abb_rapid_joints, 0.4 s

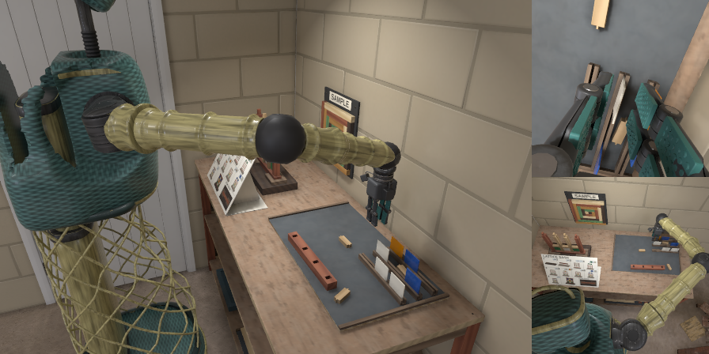R joints 99 49 60 77 -78 -68 -64, 855 -443 968, 0 1 -100, 100 -3 0, 26. Torso joints 785. Base. Camera 125 -1334 1670, 31 84 -44, 94 -35 -2
MoveAbsJ [98.8,49.4,59.6,77.3,-78.0,-68.2,-64.0], vmax, fine, tool0;
g_MoveTo 26.3;
Set_torso [785.4];
Set_base [0.0,0.0,0.0];

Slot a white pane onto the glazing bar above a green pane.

MoveAbsJ [94.4,49.5,60.3,71.9,-78.1,-65.8,-68.9], vmax, fine, tool0;
Set_torso [788.6];
